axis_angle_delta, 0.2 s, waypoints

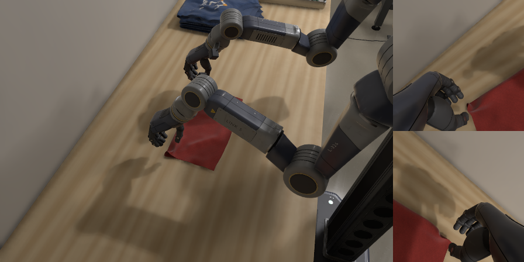R 551 -134 79, -7 0 -100, 100 1 -7, 26, tips 15 26 124, 21 67 125, 4 68 125, -13 68 122, -27 70 109. L 550 146 78, -7 1 -100, -100 -1 7, 26, tips 15 -26 125, 21 -67 125, 4 -68 125, -12 -67 122, -27 -70 109. Base. Camera 280 662 778, 22 -61 -76, -95 -31 -3

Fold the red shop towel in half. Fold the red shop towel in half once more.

right position: -1.6 0.1 -0.2; rotation: 0.49 -0.87 0.00 0.4; gripper: 3.2; thumb: 0.0 -0.5 0.0; index: 0.0 0.5 0.0; middle: 0.1 0.5 0.0; ring: 0.0 0.5 0.0; little: 0.0 0.5 0.0
left position: -1.5 -0.3 -0.3; rotation: -0.31 -0.72 -0.62 0.8; gripper: 3.2; thumb: 0.0 0.5 0.0; index: 0.0 -0.5 0.0; middle: 0.0 -0.5 0.0; ring: 0.0 -0.5 0.0; little: 0.0 -0.5 0.0
base: 0.0 0.0 0.0
